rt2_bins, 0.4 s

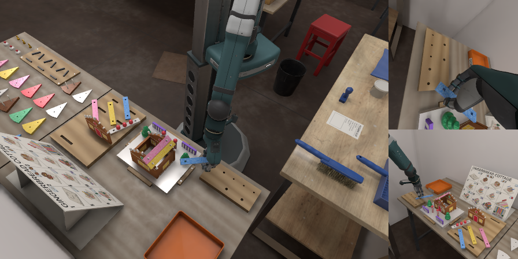R 384 -372 89, -35 -8 -93, 88 -37 -30, 18, tips 15 30 124, 21 62 125, 4 63 125. Base. Camera 766 -730 941, -49 37 -79, 53 85 7

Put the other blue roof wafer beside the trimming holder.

0 147 156 117 131 88 84 247 128 128 128 128 128 128 128 128 128 128 128 128
